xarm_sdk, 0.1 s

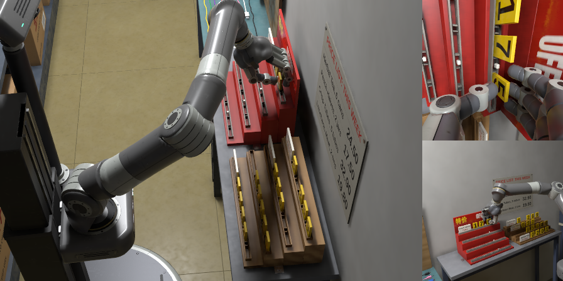R 621 294 188, 51 -1 -86, 86 -4 51, 11, tips 0 -4 172, 30 31 178, 0 31 179, -30 31 178. Camera 291 -1091 1448, 7 68 -73, 99 -12 -2
arm.set_servo_cartesian([620.6, 294.2, 187.5, 149.1, -0.4, 87.8])
arm.set_gripper_position(63)
arm.move_thumb(0.0, -3.9, 171.7)
arm.move_index(30.3, 31.1, 178.1)
arm.move_middle(0.0, 30.7, 179.2)
arm.move_ring(-30.3, 30.9, 178.1)

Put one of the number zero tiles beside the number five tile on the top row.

arm.set_gripper_position(66)
arm.move_thumb(0.0, -3.9, 171.4)
arm.move_index(30.3, 30.9, 178.0)
arm.move_middle(0.0, 30.5, 178.3)
